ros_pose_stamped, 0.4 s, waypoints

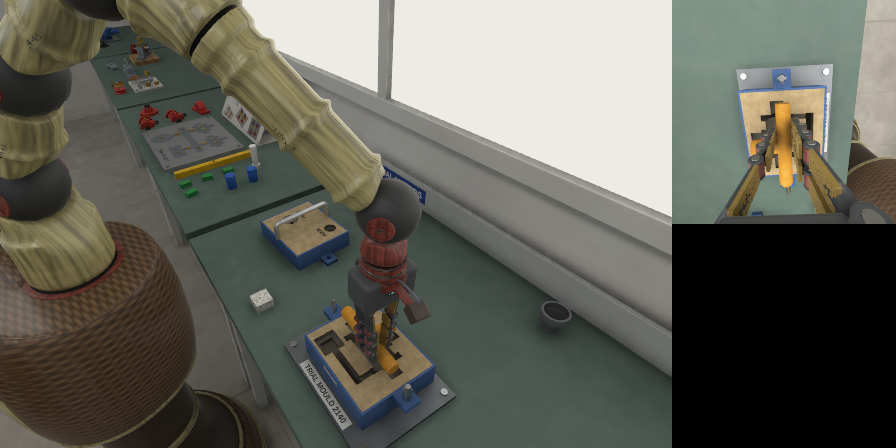R 260 -576 959, 1 5 -100, -94 35 1, 23. Camera -99 -801 1524, 62 51 -60, 61 -79 -5
pose: {position: {x: 0.2598, y: -0.5762, z: 0.9587}, orientation: {x: -0.570, y: 0.821, z: 0.017, w: 0.019}}
gripper: {position: 0.0231}

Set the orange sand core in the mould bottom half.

pose: {position: {x: 0.2602, y: -0.5780, z: 0.9489}, orientation: {x: -0.571, y: 0.821, z: 0.014, w: 0.017}}
gripper: {position: 0.0174}
